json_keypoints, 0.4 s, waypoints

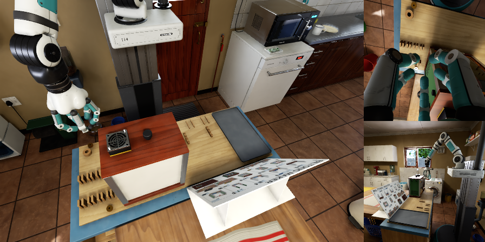R 481 -259 298, 0 1 -100, 67 74 1, 40, tips 0 -27 146, 25 -8 146, 17 23 146, -17 23 146, -27 -8 146. Base. Camera 940 -98 757, -60 25 -76, 35 94 4
{"arm": {"points": [481.5, -260.4, 417.9, 461.3, -281.3, 297.7, 501.4, -237.2, 298.1], "thumb": [0.0, -27.0, 146.3], "index": [25.5, -8.2, 146.3], "middle": [16.7, 22.7, 146.4], "ring": [-16.6, 22.9, 146.2], "little": [-26.8, -8.3, 146.2]}, "base": [0.0, 0.0, 0.000]}

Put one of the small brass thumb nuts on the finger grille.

{"arm": {"points": [432.8, -288.1, 338.8, 417.6, -304.5, 218.8, 447.0, -270.5, 218.8], "thumb": [0.0, -20.3, 144.3], "index": [15.5, -4.9, 142.9], "middle": [9.9, 13.9, 143.2], "ring": [-11.0, 14.6, 142.8], "little": [-16.7, -6.0, 142.8]}}
